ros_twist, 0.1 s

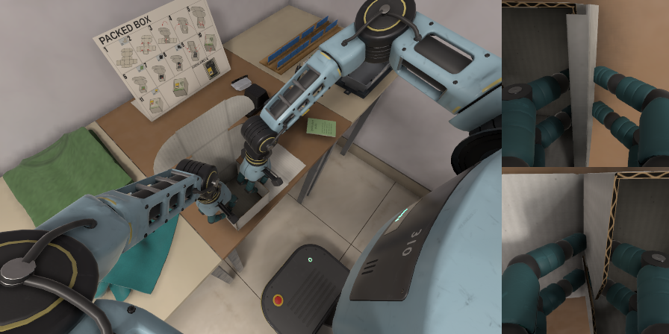R 428 -28 29, 0 11 -99, 4 99 11, 0, tips 18 -5 130, 19 9 128, -19 7 128, -19 -7 128. L 434 92 45, -1 -12 -99, 4 99 -12, 4, tips 19 12 129, 19 -7 128, -19 -8 128, -19 12 129. Base. Camera 209 185 654, 37 -35 -86, -72 -70 -2

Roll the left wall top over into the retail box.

right_twist: {linear: {x: 0.000, y: 0.000, z: 0.000}, angular: {x: 0.00, y: 0.00, z: 0.00}}
right_gripper: {position: 0.000}
right_thumb: {thumb_x: 0.000, thumb_y: -0.040, thumb_z: 0.020}
right_index: {index_x: 0.000, index_y: 0.050, index_z: 0.020}
right_middle: {middle_x: 0.000, middle_y: 0.050, middle_z: 0.020}
right_ring: {ring_x: 0.000, ring_y: -0.050, ring_z: 0.020}
left_twist: {linear: {x: 0.000, y: 0.000, z: 0.000}, angular: {x: 0.00, y: 0.00, z: 0.00}}
left_gripper: {position: 0.000}
left_thumb: {thumb_x: 0.000, thumb_y: 0.050, thumb_z: 0.020}
left_index: {index_x: 0.000, index_y: -0.060, index_z: 0.030}
left_middle: {middle_x: 0.000, middle_y: -0.070, middle_z: 0.030}
left_ring: {ring_x: 0.000, ring_y: 0.080, ring_z: 0.040}
cmd_vel: {linear: {x: 0.000, y: 0.000}, angular: {z: 0.00}}
